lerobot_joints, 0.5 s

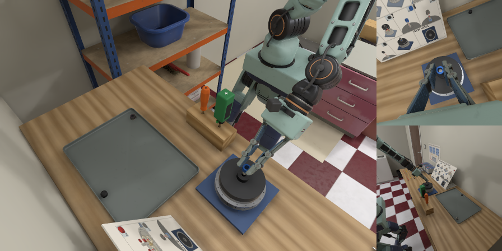R joints -70 25 -39 120 -46 15 -93, 532 231 165, 63 -6 -77, -10 -99 0, 19. Torso joints 377. Base. Camera 874 339 697, -46 -45 -77, -72 69 2
{"j1.pos": -70.4, "j2.pos": 25.0, "j3.pos": -38.7, "j4.pos": 119.5, "j5.pos": -46.4, "j6.pos": 15.4, "j7.pos": -93.1, "grip.pos": 14, "t1.pos": 376.8, "forward.pos": 0.0, "left.pos": 0.0, "turn_left.pos": 0.0}

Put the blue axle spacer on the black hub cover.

{"j1.pos": -71.4, "j2.pos": 27.3, "j3.pos": -40.1, "j4.pos": 120.1, "j5.pos": -47.3, "j6.pos": 13.1, "j7.pos": -90.9, "grip.pos": 0, "t1.pos": 376.8, "forward.pos": 0.0, "left.pos": 0.0, "turn_left.pos": 0.0}
